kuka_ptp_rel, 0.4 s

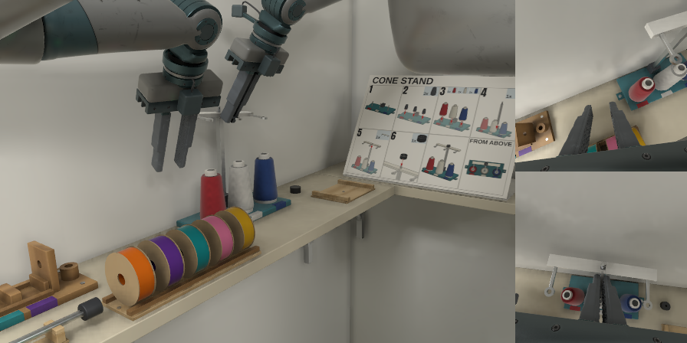R joints 93 31 -109 111 54 -59 84, 669 -70 221, 49 20 -85, 21 -97 -11, 5. L joints 69 36 -87 124 44 -89 84, 581 127 170, 45 -2 -89, -5 -100 0, 32. Torso joints 817. Base. Camera -198 538 365, 76 -60 -25, -62 -78 -4

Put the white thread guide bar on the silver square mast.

R: PTP_REL {A1 0.97, A2 -3.53, A3 -0.87, A4 -3.80, A5 5.43, A6 -2.80, A7 -3.46}
R: GRIP(0.3)
L: PTP_REL {A1 -0.41, A2 -0.05, A3 -0.27, A4 -0.23, A5 -0.57, A6 0.30, A7 0.03}
SET_torso({t1 4.8})
